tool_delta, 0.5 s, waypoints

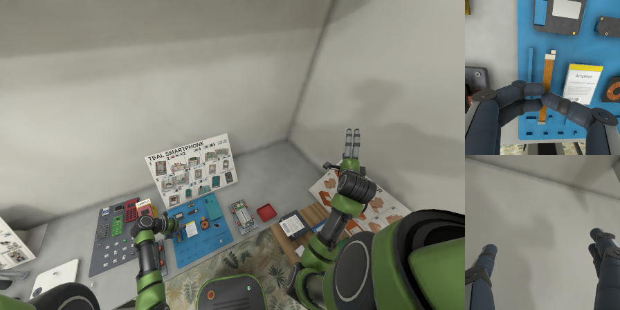R 470 433 456, 34 -20 92, -34 -94 -8, 126, tips 0 -75 146, 12 74 147, -12 74 147. L -302 911 266, 8 100 4, 90 -9 42, 0, tips 0 7 128, 12 -6 130, -12 -6 130. Base. Camera 1707, 0 73 68, 100 0 0

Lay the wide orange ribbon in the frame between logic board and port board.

R499500500t500500500i500500500m500500500 L462711513499499501500t500499499i500501499m500501499 B500500500
